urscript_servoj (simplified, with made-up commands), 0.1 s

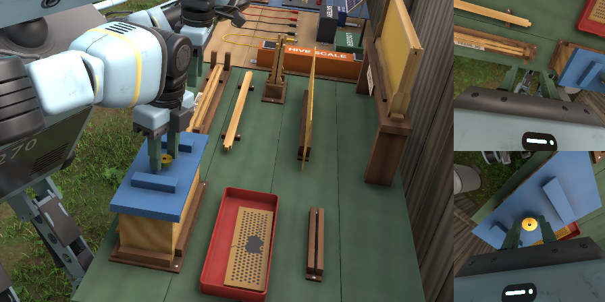R joints 149 0 -95 99 -63 81 95, 362 87 153, 0 0 -100, -2 100 0, 38. L joints 149 78 -75 143 -51 109 -82, 261 307 205, 0 -1 -100, 42 -91 1, 44. Torso joints 359. Base. Camera 855 -493 698, -43 70 -57, 82 57 8
right: servoj([2.5980, -0.0082, -1.6631, 1.7264, -1.0914, 1.4137, 1.6574])
right: rq_move(166)
left: servoj([2.5973, 1.3643, -1.3066, 2.4924, -0.8821, 1.9010, -1.4396])
left: rq_move(152)
set_torso([0.359])
set_base([0.000, 0.000, 0.0000])

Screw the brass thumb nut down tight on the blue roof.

right: servoj([2.5339, -0.0034, -1.6058, 1.7292, -1.1521, 1.4735, 1.2266])
left: servoj([2.5976, 1.3651, -1.3062, 2.4929, -0.8815, 1.9013, -1.4397])
